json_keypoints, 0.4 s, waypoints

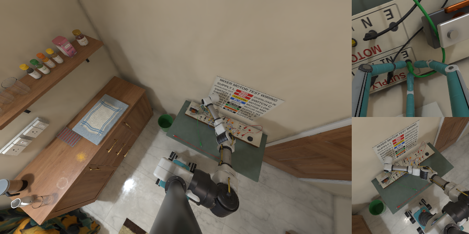R 722 33 833, 15 11 -98, 75 64 18, 20, tips 0 -17 200, 14 8 200, -14 8 200. Base. Camera 35 25 1960, 37 20 -91, 46 -89 0
{"arm": {"points": [703.8, 19.9, 950.8, 706.7, 19.9, 829.2, 736.5, 45.5, 836.5], "thumb": [0.0, -17.1, 200.0], "index": [13.9, 7.8, 199.7], "middle": [-14.1, 7.9, 199.7]}, "base": [0.0, 0.0, 0.000]}

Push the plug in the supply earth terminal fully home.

{"arm": {"points": [707.6, 33.3, 945.1, 698.2, 22.8, 824.2, 728.4, 49.4, 826.3], "thumb": [0.0, -16.7, 200.0], "index": [14.2, 8.1, 199.8], "middle": [-14.4, 7.9, 199.6]}, "base": [0.0, -0.1, 0.000]}
